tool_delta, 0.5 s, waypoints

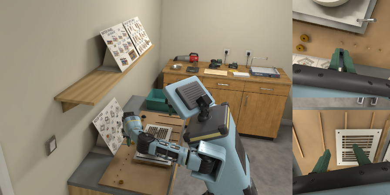R 208 957 1800, -1 100 -2, -3 -2 -100, 60. L -105 1025 1458, -1 100 -1, -27 -1 -96, 11. Base. Camera 1141, 1 42 91, 100 -2 0

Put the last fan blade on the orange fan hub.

R500500500 L526494429500499576489 B500500500
